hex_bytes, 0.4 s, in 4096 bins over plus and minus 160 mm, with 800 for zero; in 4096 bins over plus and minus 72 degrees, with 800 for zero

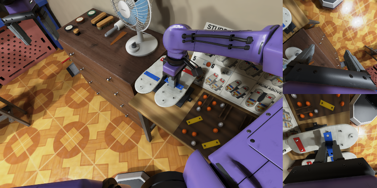R 75 485 373, 0 100 0, -65 0 -76, 21. L -384 265 442, 0 100 0, -100 0 -10, 94. Base. Camera 681, -10 83 55, 99 13 0

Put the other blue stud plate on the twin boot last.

8007FF8F3800800800FFF800800800800800800000800800800
